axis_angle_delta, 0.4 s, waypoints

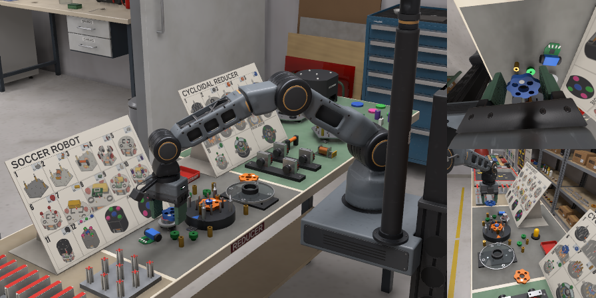R 425 451 99, 0 -1 -100, 100 4 0, 61. Base. Camera -544 1677 899, 51 -78 -37, -84 -54 -2

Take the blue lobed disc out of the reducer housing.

position: -0.3 5.5 -7.5; rotation: 0.11 0.05 0.99 1.9; gripper: 5.5
base: 0.0 0.0 0.0
